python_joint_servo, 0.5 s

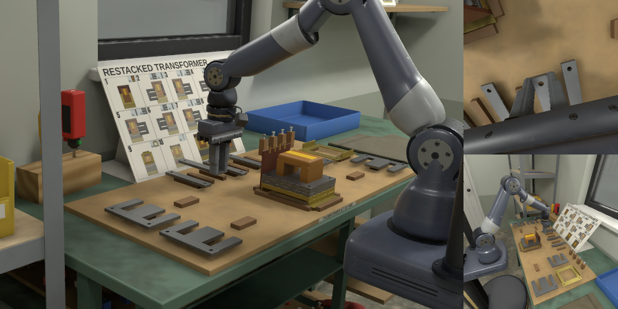R joints -13 42 80 0 59 13, 537 111 936, -1 0 -100, 0 100 0, 21. Torso joints 517. Base. Camera -356 1169 1375, 60 -75 -28, -77 -64 6
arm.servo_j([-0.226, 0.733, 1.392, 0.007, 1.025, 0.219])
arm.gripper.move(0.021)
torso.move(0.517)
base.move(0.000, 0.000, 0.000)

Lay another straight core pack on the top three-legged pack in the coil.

arm.servo_j([-0.279, 0.580, 1.596, 0.006, 0.969, 0.265])
arm.gripper.move(0.000)
